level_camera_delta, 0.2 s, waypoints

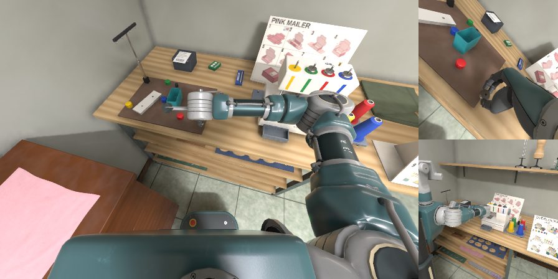R -38 478 381, 0 100 1, 2 -1 100, 19, tips 15 28 125, 24 63 126, 6 61 125, -10 41 57, -21 40 52. Base. Head 0 59. Camera 542, 0 86 52, 100 0 0

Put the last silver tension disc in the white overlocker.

R532453510500502500485t502509498i499494498m500497499r499501499l500500500 B500500500
